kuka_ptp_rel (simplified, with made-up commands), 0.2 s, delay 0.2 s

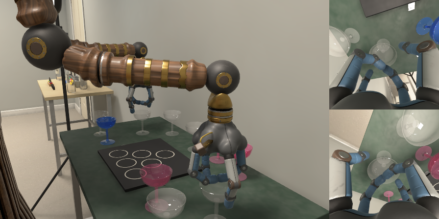R joints -3 2 35 84 -1 -86 -107, 484 -477 111, 0 0 -100, 26 97 0, 115, tips 0 -68 179, 8 0 149, 0 67 179, -8 0 148. L joints -33 9 42 83 -6 -89 21, 587 274 142, 0 0 -100, -86 -50 0, 115, tips 0 68 179, 8 0 148, 0 -67 179, -8 0 149. Torso joints 694. Base. Camera 78 -973 486, 44 86 -26, 89 -46 -1

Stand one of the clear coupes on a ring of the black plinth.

R: GRIP(82.0)
R: SET_thumb({thumb_x 0.0, thumb_y 1.5, thumb_z 0.3})
R: SET_middle({middle_x 0.0, middle_y -5.8, middle_z 0.1})
L: GRIP(115.1)
